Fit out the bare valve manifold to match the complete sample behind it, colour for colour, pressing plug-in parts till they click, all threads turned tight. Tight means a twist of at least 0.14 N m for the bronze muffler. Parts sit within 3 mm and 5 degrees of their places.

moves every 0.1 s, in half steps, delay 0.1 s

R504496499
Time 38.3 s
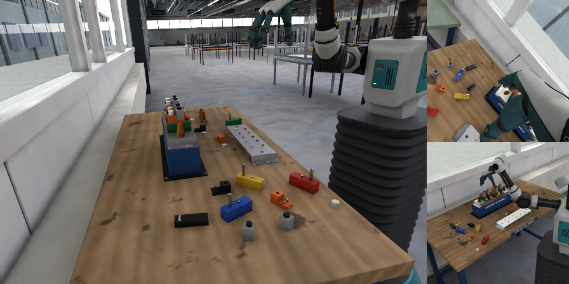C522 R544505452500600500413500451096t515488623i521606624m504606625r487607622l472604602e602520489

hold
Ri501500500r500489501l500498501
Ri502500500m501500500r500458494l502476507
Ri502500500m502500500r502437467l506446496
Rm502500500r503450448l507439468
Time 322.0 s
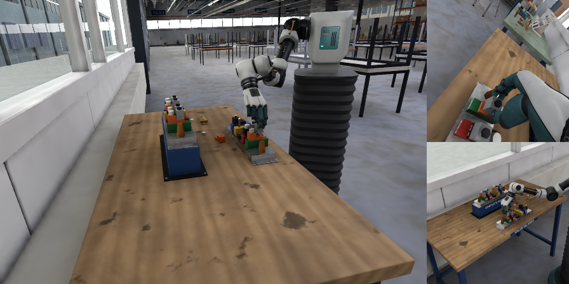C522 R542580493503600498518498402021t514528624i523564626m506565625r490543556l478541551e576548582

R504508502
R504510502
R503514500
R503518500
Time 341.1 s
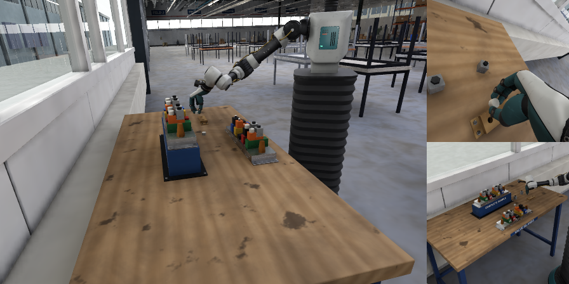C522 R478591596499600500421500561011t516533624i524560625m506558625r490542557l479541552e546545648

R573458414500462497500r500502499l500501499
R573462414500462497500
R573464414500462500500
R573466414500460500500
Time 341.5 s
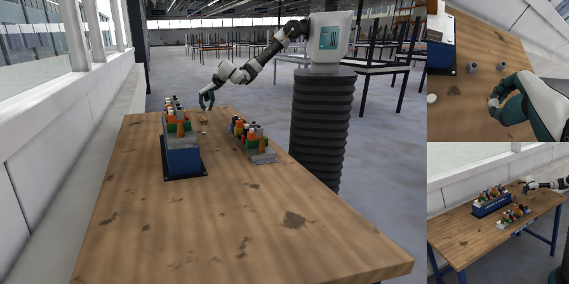C522 R492584580500600500407500538011t516533624i525560625m506558625r490543556l478542550e551552642

R575468413500460500500
R576470411500460500500
R576472411500460500500
R576476411500460500500
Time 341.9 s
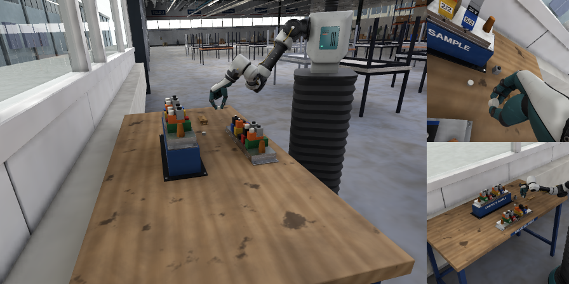C522 R507578562500600500401500511011t516533624i525560625m506558625r490543556l478542550e561561628

R572482415500462500500
R569488422499464498500
R554500438499472498500
R536516461498482501500
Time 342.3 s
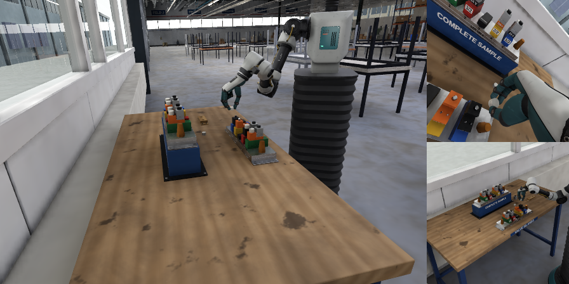C522 R521575546500600500401501485011t516533624i525560625m506558625r490543556l478542550e575566613

R518520484498492501500
R508512497
hold
hold
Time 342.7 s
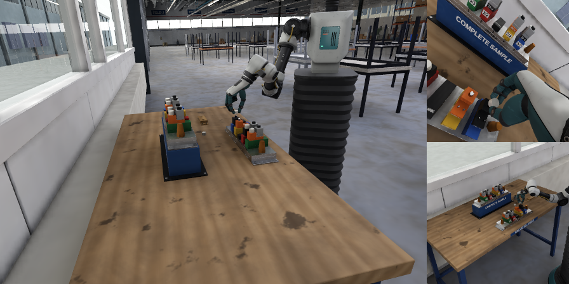C522 R524578542500600500402500480011t516533624i525560625m506558625r490543556l478542550e580568610

hold
R504500502504500499500
R504504502507498500500
R504506502
R503506500
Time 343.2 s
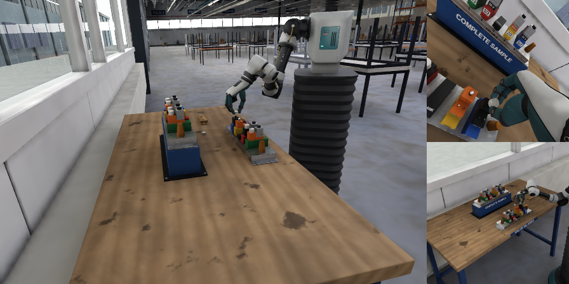C522 R524579542501600502402501479011t516533624i525560625m506558625r490543556l478542550e581568609

R503506500
R503506500
R503506500
R503506500
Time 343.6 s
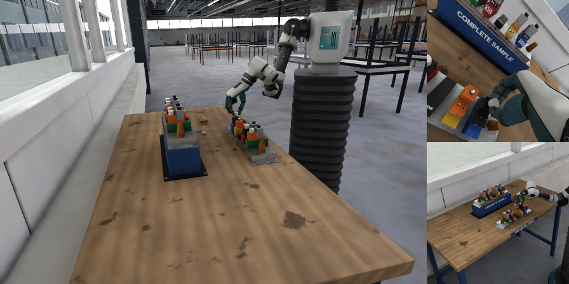C522 R524581542500600503402501479011t516533624i525560625m506558625r490543556l478542550e581568610

hold
hold
Rm499486493
hold
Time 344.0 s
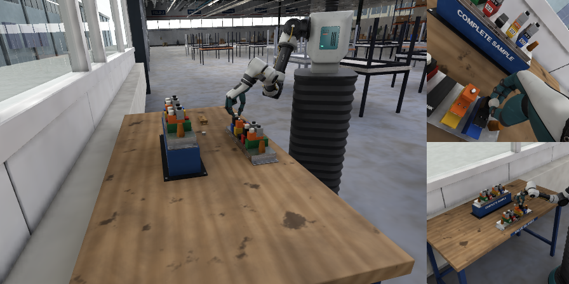C522 R524582542500600503402501479011t515533624i525560625m506558625r490543556l478542550e581568610

hold
Rt500512497i498494498m500493497
Rt500499500i500499500m500499500
Rt500498500i500502500m500502500
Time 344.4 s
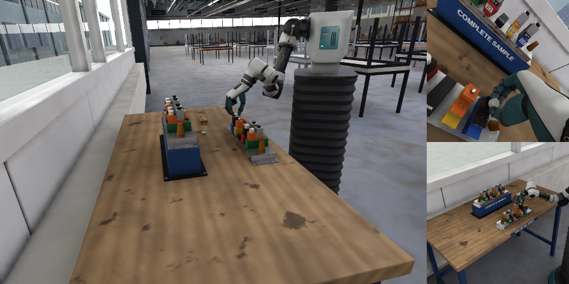C522 R524582542500600503402501479011t515533624i525560625m506558625r490543556l478542550e581569610

Rt500497500i500504500m500504500
Rt500496500i500506500m500508500r500499502l500499501
Rt500496500i499506500m500508500r500496504l501498505
Rt500498500i499502500m500504500r500499505l500499504
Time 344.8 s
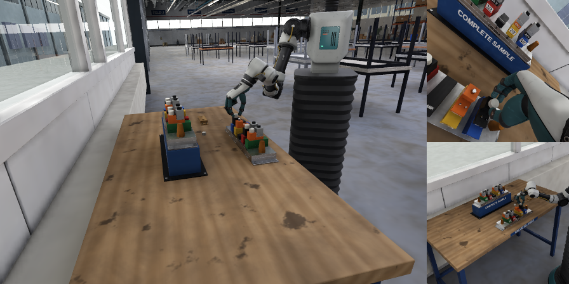C522 R524582542500600503402501479019t515529624i525564625m506563626r490543556l478542551e581569610

Rr500499503l501498504
R501492502m500499500r500501504l500499504
R502486503496500501500l501499504
R501480502494500502500r500501503
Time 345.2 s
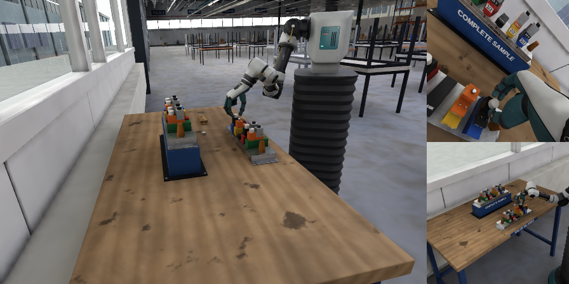C522 R524582542501600503402501479025t515527624i524566625m506567626r490541561l478539555e581568610

R496480501r500500502
R488482497l500500501
R478488494r500499501
R478494494r500499501
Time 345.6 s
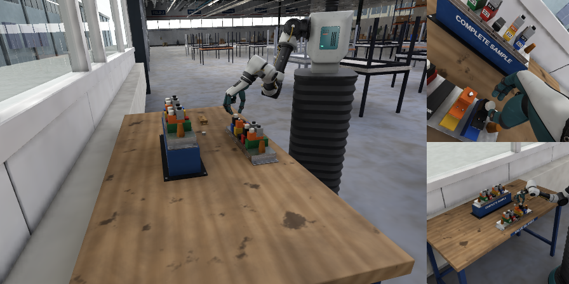C522 R522579542500600500402500479024t515527624i524566625m506567626r490541565l479539559e579568610

R484498495
R493502498
R500506500
R503512500
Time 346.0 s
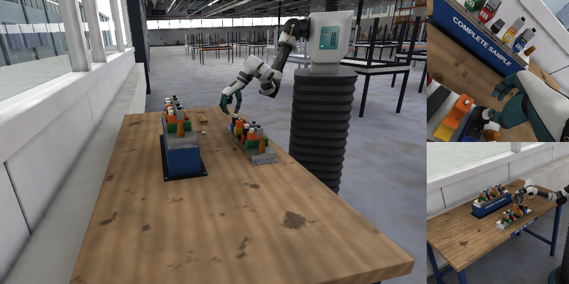C522 R519579541500600500402500479024t515527624i524566625m506567626r490540566l479539559e577566610

R503514500
R504520502
R501526502
R501528502
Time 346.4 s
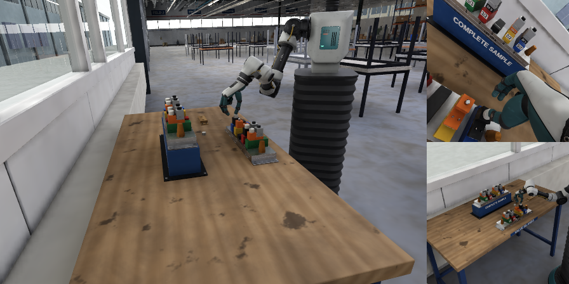C522 R519580541500600499402499479024t515527624i524566625m506567626r490540566l479539559e577566610

R501528502
R501524502
R501514502
R502504499t500499501
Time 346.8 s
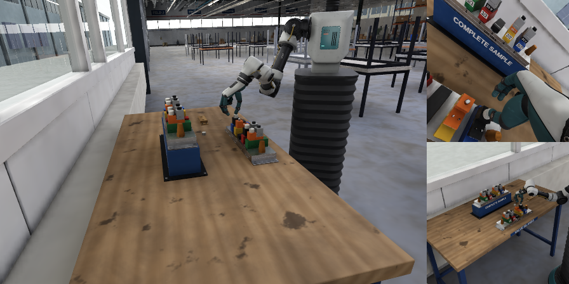C522 R519580541500600499402500479024t515528624i524566625m506567626r490540566l479539559e576566610

R502494499
R504492499t500500501
R506492501
R506492501
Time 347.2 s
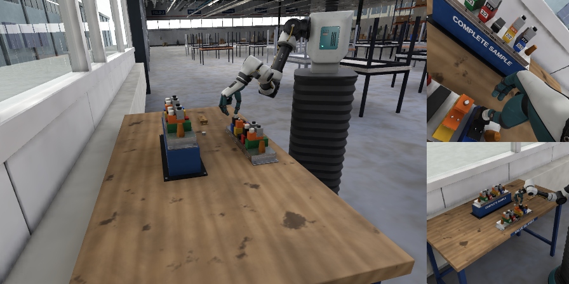C522 R518579541501600500402501479025t515527625i524566625m506567626r490540566l479539559e576566610

hold
Rt500500499
R501494502t500495499i500505500m500505499
R493482508500502500500t500492500i500509501m500508500
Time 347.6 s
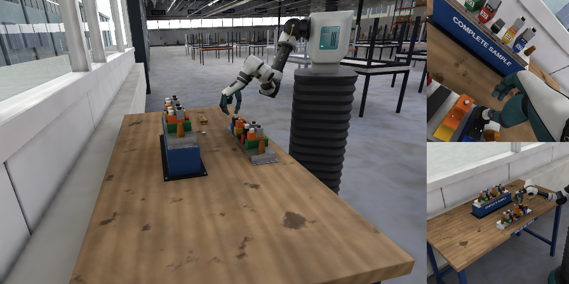C522 R519579541500600500402500479024t515527625i524566625m506567626r490540566l479539559e577566610

R483470517500504500500i500508500
R460470537500508500500
R437480559500512500500t500498500
R420492574500516500500
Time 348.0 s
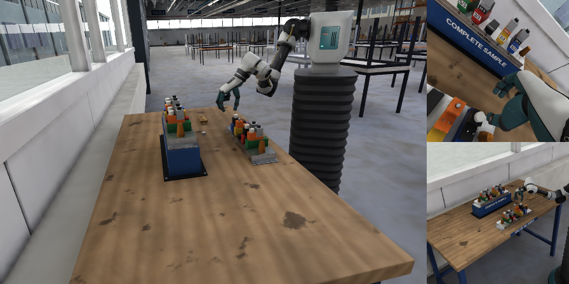C522 R515575544500600500402500482040t515520625i524575625m506574625r490540566l479539559e572564612

R414498578500518500500
R412504580500518500500
R414508578500518500500
R415512577500518500500
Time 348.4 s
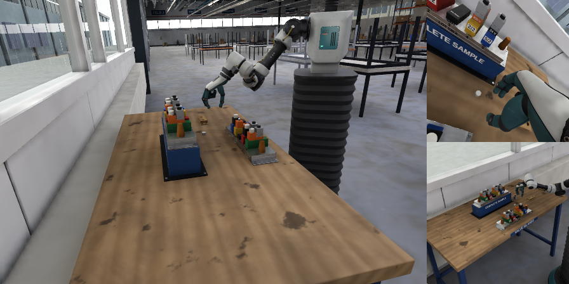C522 R497575559500600500400500493041t515519625i524575625m506574625r490540566l479539559e556557628

R415514577500518500500
R413516577500518503500
R413518577500518503500
R414520576500518500500
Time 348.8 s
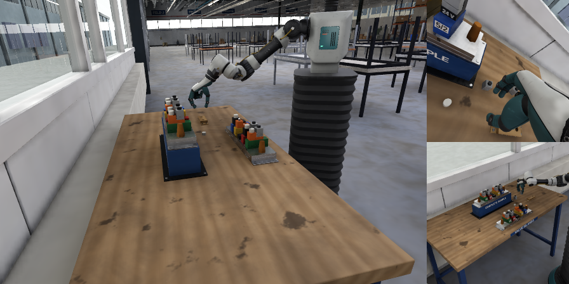C522 R480579574500600500400500505041t515519625i524575625m506574625r490540566l479539559e545545643

R415522577500518500500
R416524574501516502500
R419528575501516502500
R422530570501516502500
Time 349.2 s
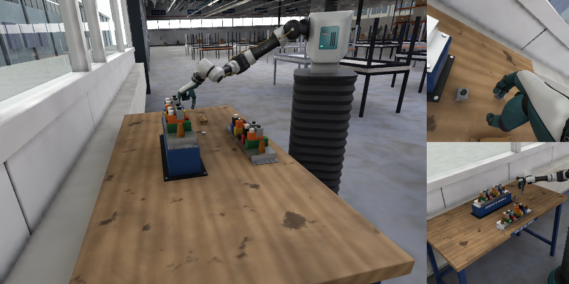C522 R464583588501600500401501516041t515519625i524575625m506574625r490540566l479539559e540537648

R432532563500514503500
R453534544501510502500
R473532525501506502500
R493520508
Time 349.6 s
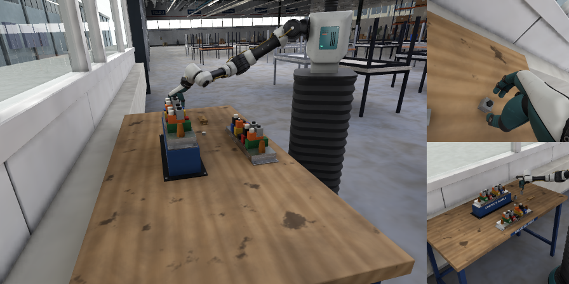C522 R448591602501600500404501527041t515519625i524575625m506575626r490540566l479539559e540538641

hold
hold
hold
hold
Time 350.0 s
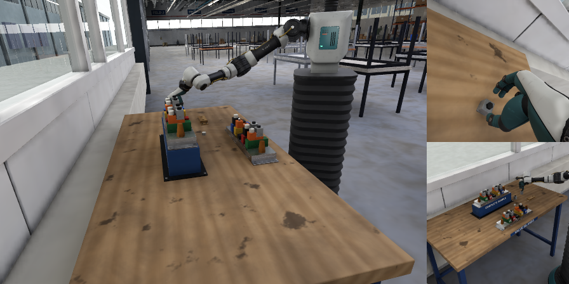C522 R446594603500600500404500528041t515519625i524575625m506574626r490540566l479539559e541539639

R504506499
R506518498498502501500
R506528498
R504530499
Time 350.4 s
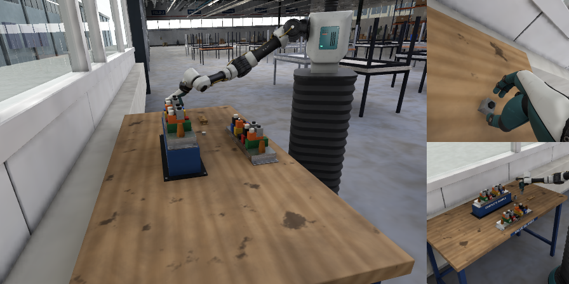C522 R446596603500600500404500529041t515519625i524575625m506574626r490540566l479539559e541540638

R504526502
R504516502
R506506501
R504498499
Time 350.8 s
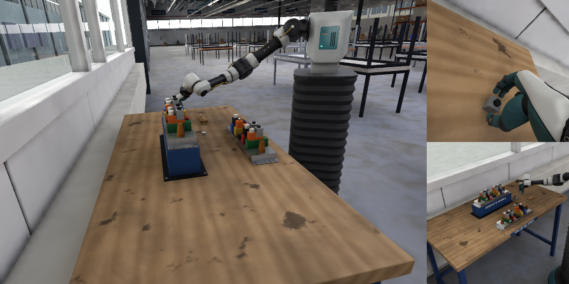C522 R446602603500600500404500529041t515519625i524575625m506574626r490540566l479539559e543543634

hold
hold
Rt500507500i500495500m500494500
Rt500513500i500489500m500488500
Rt500513500i500488500m500487500
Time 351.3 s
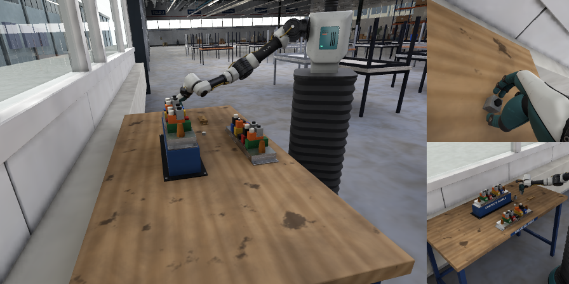C522 R446602603500600500404500529039t515520625i524574625m506573626r490540566l479539559e543543634

Rt500505500i500489500m500494500
Rt500506498i500498499m500496498
Rt502521493i499493497m499491495r500500498l500501498
Rt504534486i498488495m499486493r500500497l501500497
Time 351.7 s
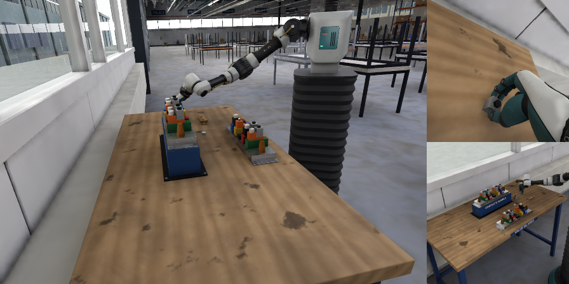C522 R446602603500600500404500529024t515526625i524564626m507565626r490540566l479539559e543543634

Rt504536484i497484494m499483492l501501497
Rt504535485i497483494m499482492r500500497l501501498
R504494502r500500497l501500498
R503488500l500500498
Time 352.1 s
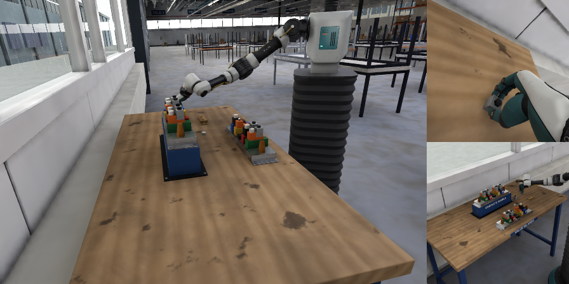C522 R446602603500600500404500529021t516530624i523566625m506565625r490541562l479540556e543543634

R504474495500496500500r500500497l500500498
R505460484500490500500
R509450461500474500500t503534485r500501497l500501498
R514448438500458500500
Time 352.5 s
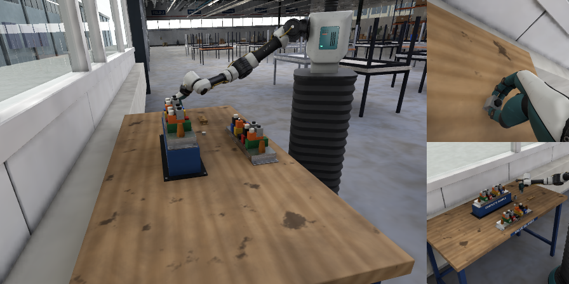C522 R446598601500600500403500526021t516529624i523566625m506565625r490540559l479540554e542542636

R522446419500446500500
R530450413500442500500r499501499l500501498
R539454414499440498500
R545458420499438498500
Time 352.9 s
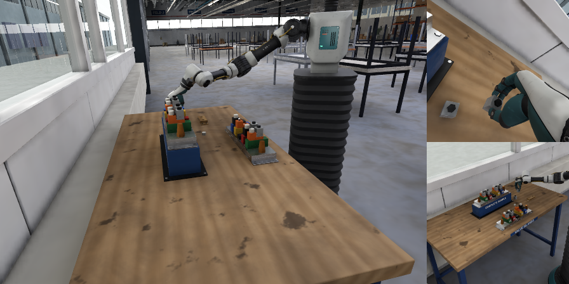C522 R450589587500600500400500493021t515530624i523566625m506565625r490541557l479541552e541540638

R553460424498438501500r500501499
R561464428498438501500
R572466432499438498500
R579466435499438498500
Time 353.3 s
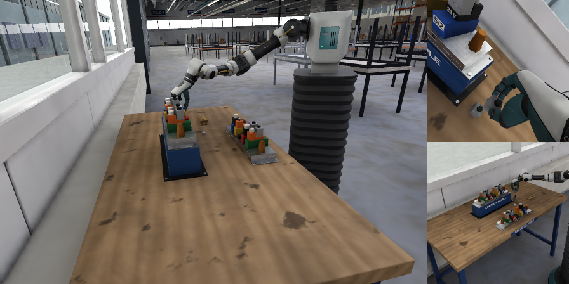C522 R460582571499600500412500452021t515530624i523566625m506565625r490543556l478542551e540538640

R588468440499438498500
R594472443499438498500
R599474449499440498500
R606476454499442498500
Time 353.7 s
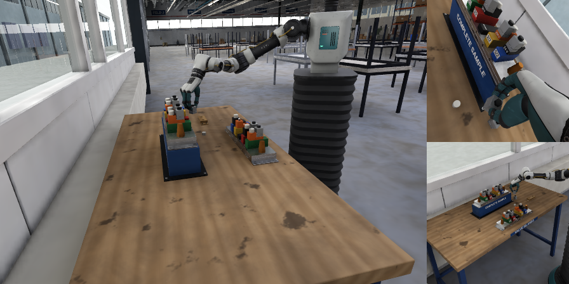C522 R476576559500600500440500420021t515530624i523566625m506565625r490543556l478542551e539535643

R610478461500444500500
R611480465502446499500
R611484468500450497500
R613486471500450497500
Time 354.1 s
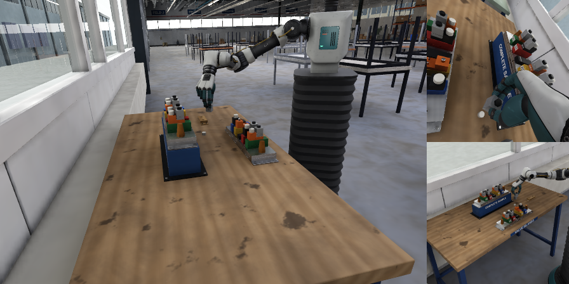C522 R497572551499600500475500403021t515530624i523566625m506565625r490543556l478542551e539535645

R614490476499452498500
R615494480499454498500
R607504483500460497500
R591514488502466499500
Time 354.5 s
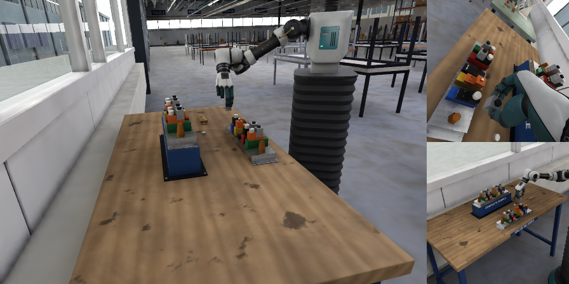C522 R519570546500600499508500400021t515530624i523566625m506565625r490543556l478542551e540538644

R558524492502478499500
R525532497
R507524500
hold
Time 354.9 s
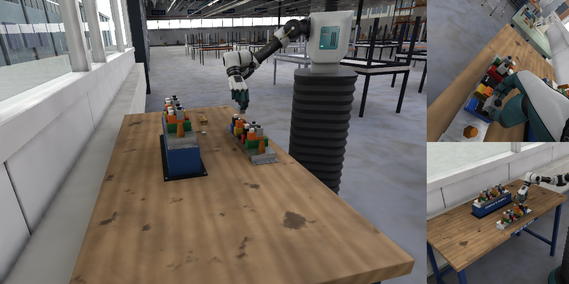C522 R531575544500600500524500403021t515530624i523566625m506565625r490543556l478542551e546546641

hold
hold
R502504499497496500500
R500512500496492498500
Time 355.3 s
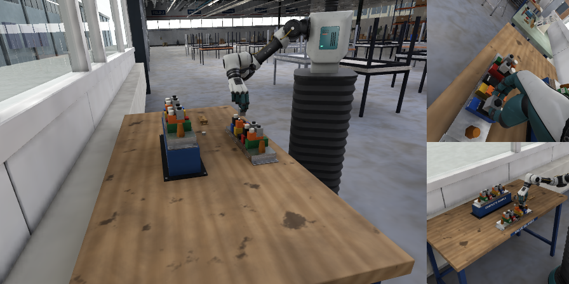C522 R531577544501600500524500403021t515530624i523566625m506565625r490543556l478542551e546547641

R500516500
R502514499499496498500
R503512500
R503508500
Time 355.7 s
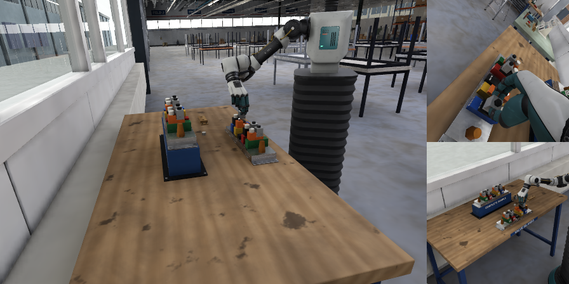C522 R531580544502600499527498404021t515530624i523566625m506565625r490543556l478542551e547547641

R503508500
R503512500
R503516500
R503518500
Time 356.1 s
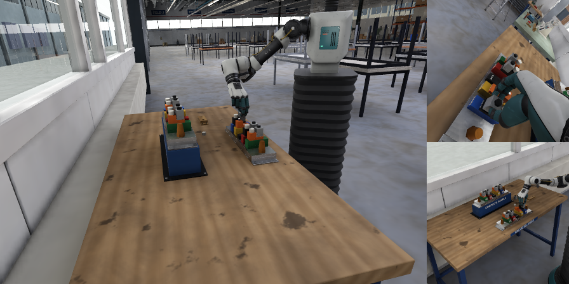C522 R531582544502600498528498404021t515530624i523566625m506565625r490543556l478542551e547548641

R502522499t502533486
R502526499
hold
Rt504534485
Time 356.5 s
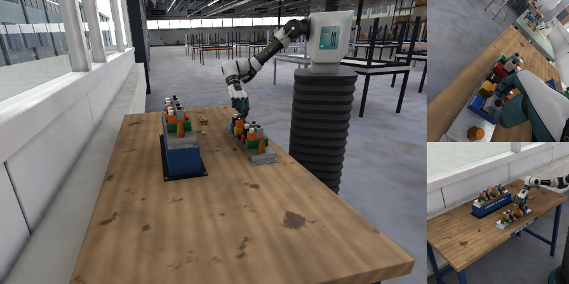C522 R531583544501600498528497404021t515529624i523565625m506565625r490543556l478542551e548550641

R500512500
R500508500
R500502500
R503498500
R503498500
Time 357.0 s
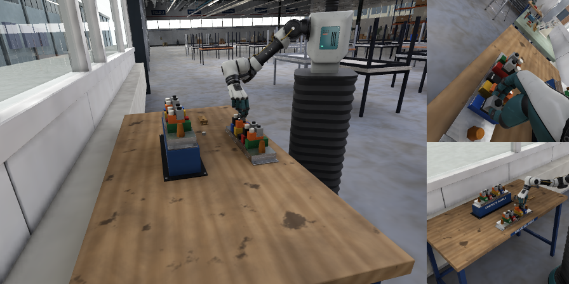C522 R531583544502600498528498404021t515529624i523565625m506565625r490543556l478542551e548549641

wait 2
Rt502518495i499491498m500491497
R502498499t501500500i500499500m500499500
R502496499t500498500i500502500m500502500
R502494499t500496500i500504500m500504500
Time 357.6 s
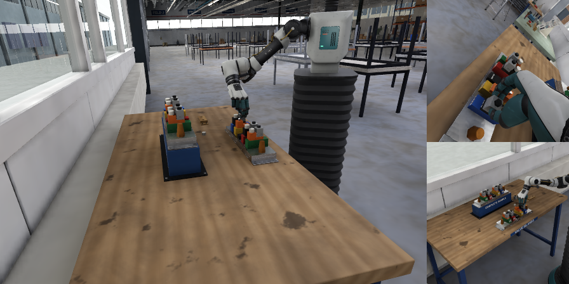C522 R531583544502600499528498404022t515528624i523566625m506565626r490543556l478542551e548549641

R500478500t500495500i500506500m500505500r500499502l500499501
R494462502498504501500t500495500m500504500r500497503l501498505
R470456507498512501500t500497500i500501500r500498506l500499504
R442464513500524500500t500499500r500499504l501498504
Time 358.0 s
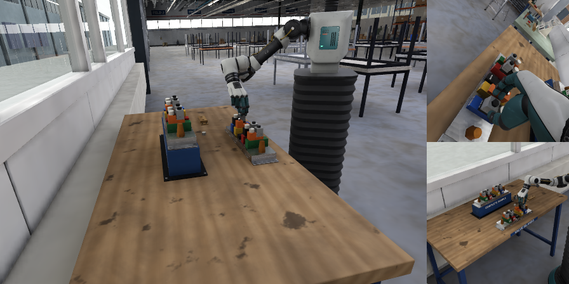C522 R530580544502600498527498404033t515523624i523572625m506571626r490541558l478541552e546547641

R416488517503532500500t500501500r500500503l500499504
R404514518501538502500r500500502l501499504
R400536519501540502500r500500502
R401548518501538502500r500500502
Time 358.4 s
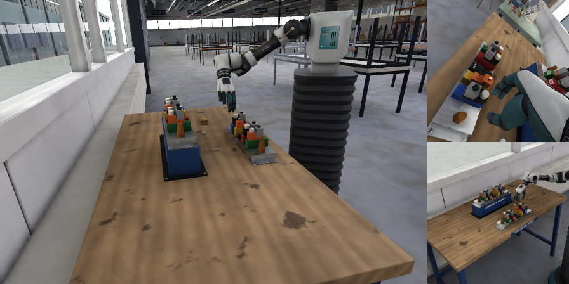C522 R515577547501600499508499400033t515523624i523571625m506571626r490540563l479539558e541540644

R407554516501536502500r500500502l500500501
R413560517501534502500r500500502
R423560514502532503500
R437560512502526503500
